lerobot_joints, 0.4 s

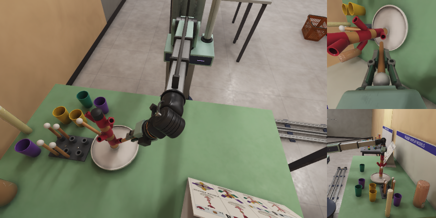R joints 2 101 193 193 -39 -102 -11, 862 -163 233, -8 -62 -78, -5 79 -61, 13. Torso joints 668. Base. Camera 1118 -15 815, -57 -6 -82, -13 99 2
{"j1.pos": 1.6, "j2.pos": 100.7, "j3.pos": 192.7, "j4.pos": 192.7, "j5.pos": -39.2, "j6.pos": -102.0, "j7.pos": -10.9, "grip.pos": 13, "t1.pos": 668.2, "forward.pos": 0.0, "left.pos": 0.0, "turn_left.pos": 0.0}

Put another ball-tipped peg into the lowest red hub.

{"j1.pos": 1.7, "j2.pos": 99.0, "j3.pos": 186.1, "j4.pos": 186.1, "j5.pos": -40.5, "j6.pos": -101.2, "j7.pos": -10.5, "grip.pos": 0, "t1.pos": 668.3, "forward.pos": 0.0, "left.pos": 0.1, "turn_left.pos": 0.0}
